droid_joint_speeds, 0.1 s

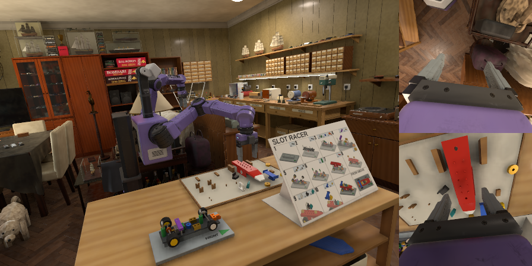R joints 116 -20 -79 102 97 -100 44, 420 -495 99, 0 0 -100, 100 -2 0, 72. L joints 168 -13 -40 93 51 -104 -7, 417 404 288, 0 0 -100, 0 100 0, 94. Torso joints 660. Base. Camera -164 -1340 492, 36 90 -24, 91 -39 -9

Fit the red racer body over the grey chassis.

[-0.08, -0.06, 0.08, 0.15, 0.05, 0.16, -0.13, 0.23, 0.00, 0.00, 0.00, 0.00, 0.00, 0.00, 0.00, 0.00, 0.000, 0.000, 0.000, 0.00]
